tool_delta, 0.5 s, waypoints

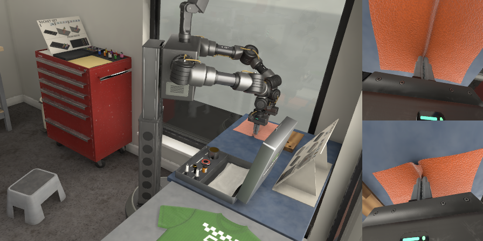R 522 902 1666, 3 100 4, -83 0 55, 2. L 620 902 1807, -3 100 -4, -83 0 56, 2. Base. Camera 916, 3 45 89, 100 -7 0

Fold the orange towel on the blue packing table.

R497498434499500500503 L503500435500500500498 B500500500
